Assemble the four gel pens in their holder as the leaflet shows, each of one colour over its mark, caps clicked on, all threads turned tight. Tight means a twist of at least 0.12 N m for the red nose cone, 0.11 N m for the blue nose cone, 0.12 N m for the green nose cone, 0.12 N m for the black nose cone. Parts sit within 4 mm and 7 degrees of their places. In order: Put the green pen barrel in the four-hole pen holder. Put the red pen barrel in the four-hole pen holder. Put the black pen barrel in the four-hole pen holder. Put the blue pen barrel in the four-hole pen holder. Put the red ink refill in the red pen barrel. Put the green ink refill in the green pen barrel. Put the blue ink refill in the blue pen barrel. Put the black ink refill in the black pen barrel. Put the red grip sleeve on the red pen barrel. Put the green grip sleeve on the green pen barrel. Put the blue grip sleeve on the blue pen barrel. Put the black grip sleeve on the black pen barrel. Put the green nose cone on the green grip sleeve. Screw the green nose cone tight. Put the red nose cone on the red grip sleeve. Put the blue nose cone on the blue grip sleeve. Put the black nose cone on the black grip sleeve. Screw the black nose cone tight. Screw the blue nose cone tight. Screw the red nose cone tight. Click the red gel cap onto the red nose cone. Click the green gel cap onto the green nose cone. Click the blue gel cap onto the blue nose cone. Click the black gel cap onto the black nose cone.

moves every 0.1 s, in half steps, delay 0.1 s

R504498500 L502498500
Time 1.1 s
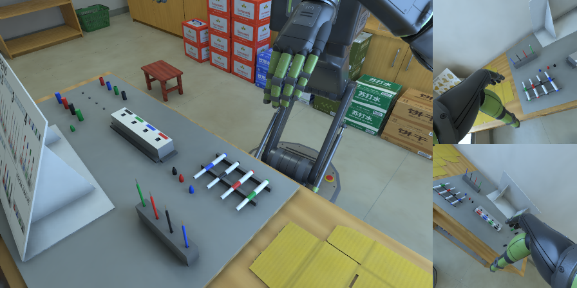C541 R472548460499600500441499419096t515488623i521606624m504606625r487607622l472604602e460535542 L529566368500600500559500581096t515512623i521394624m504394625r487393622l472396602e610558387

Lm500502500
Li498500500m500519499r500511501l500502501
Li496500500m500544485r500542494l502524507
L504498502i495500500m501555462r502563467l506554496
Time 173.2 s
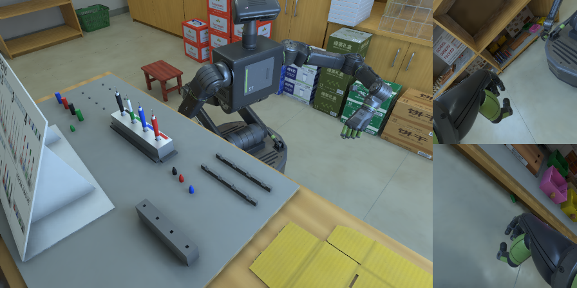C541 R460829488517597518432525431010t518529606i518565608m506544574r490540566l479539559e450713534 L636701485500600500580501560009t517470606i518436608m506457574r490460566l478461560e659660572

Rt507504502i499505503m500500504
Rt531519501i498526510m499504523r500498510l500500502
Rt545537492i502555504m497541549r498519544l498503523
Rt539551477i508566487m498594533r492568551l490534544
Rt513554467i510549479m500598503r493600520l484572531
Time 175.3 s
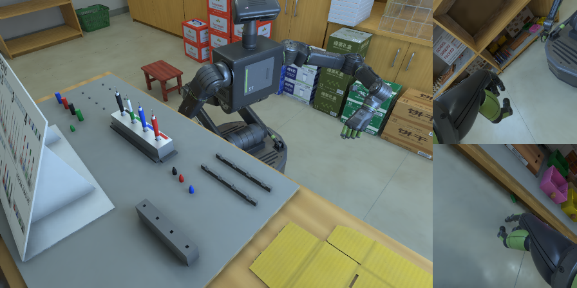C541 R460829488517597518432525431004t533556616i523609623m506541566r490538560l478537555e450713534 L636701485500600500580501560009t517470606i518436608m506457574r490460566l478461560e659660572

Rt488462499i495498500m500502505
Rt493477495r500500502l500501502
Rr500501501l500500501
Rt498493498r500501501l500500501
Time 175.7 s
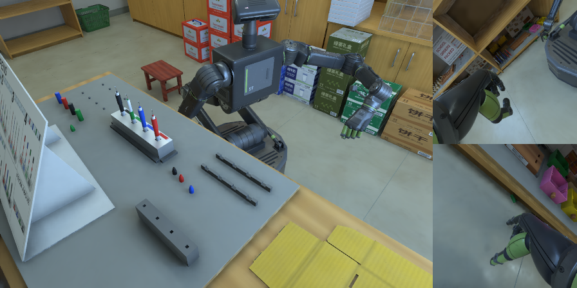C541 R461829488517597518432525431064t517495625i516605624m506543574r490539564l479539558e450713534 L636701485500600500580501560009t517470606i518436608m506457574r490460566l478461560e659660572

Rr500501501
hold
hold
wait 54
R498498494494516496500
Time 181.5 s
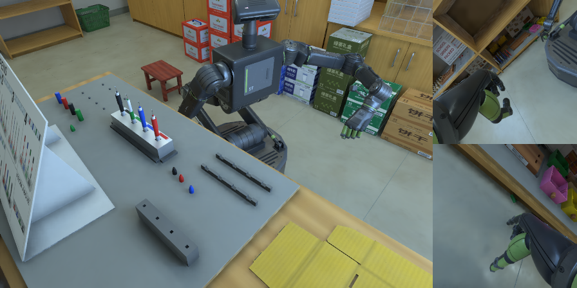C541 R460829488517597518432525431071t515488623i515605624m506543574r490540565l479539559e450713534 L636701485500600500580501560009t517470606i518436608m506457574r490460566l478461560e659660572

R497496488487532489500
R495496488485540487500
R495498486485540487500
R495498486485540487500
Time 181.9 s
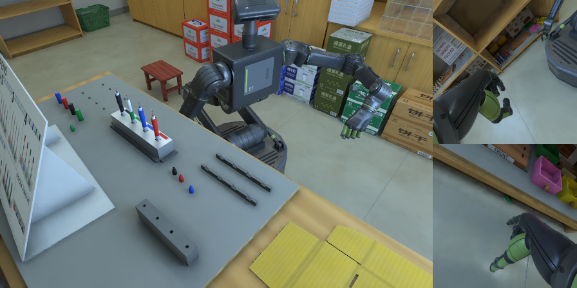C541 R460829485527596504420525446071t515488623i515605624m506543574r490540565l479539559e453714537 L636701485500600500580501560009t517470606i518436608m506457574r490460566l478461560e659660572

R495496484483538487500
R493494483483538489500
R493494483485540489500
R491494481483544485500
